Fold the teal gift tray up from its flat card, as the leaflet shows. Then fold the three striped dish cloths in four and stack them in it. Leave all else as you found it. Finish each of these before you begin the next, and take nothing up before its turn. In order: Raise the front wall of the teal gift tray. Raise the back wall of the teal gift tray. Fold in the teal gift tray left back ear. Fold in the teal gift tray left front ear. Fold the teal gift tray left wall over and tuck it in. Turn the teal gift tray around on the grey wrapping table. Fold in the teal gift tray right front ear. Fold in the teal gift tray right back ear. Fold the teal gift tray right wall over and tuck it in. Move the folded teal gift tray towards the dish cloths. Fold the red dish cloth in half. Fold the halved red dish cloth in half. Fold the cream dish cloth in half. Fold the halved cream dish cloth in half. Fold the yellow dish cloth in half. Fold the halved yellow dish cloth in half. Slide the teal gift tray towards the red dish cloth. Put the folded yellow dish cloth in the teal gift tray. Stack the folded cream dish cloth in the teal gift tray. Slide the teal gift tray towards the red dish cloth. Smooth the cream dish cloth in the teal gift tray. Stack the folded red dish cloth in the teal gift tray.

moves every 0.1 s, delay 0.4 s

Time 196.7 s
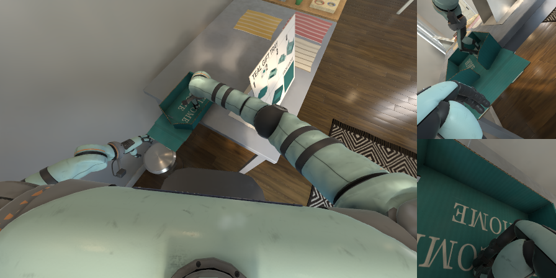C567 R484648356510597478458524588000t510529603i518535603m504538603e543583297 L431642298504600507447508415058t512496605i517425605m503425605e377580218 E506563

R502505498
hold
L501500500503500498500
L501505499508500494500
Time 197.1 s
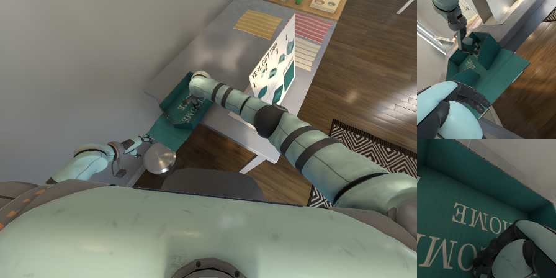C567 R484648356510597478458524588000t510529603i518536603m504538603e543583297 L430642298504600507447508415058t512496605i517425605m503425605e383587212 E506563

L501509499512500492500
L501509499514500492500
L501510499514500491500
L501510499514500491500
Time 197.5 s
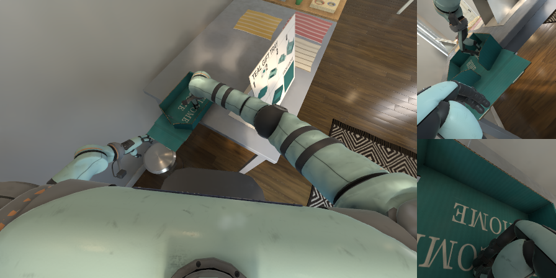C567 R484648356510597478458524588000t510529603i518535603m504538603e543583297 L431643298507599511447513416058t512496605i517425605m503425605e383587212 E506563

L500510500514499492500
L499510500514499492500
L499510499514500491500
L500510499514500491500
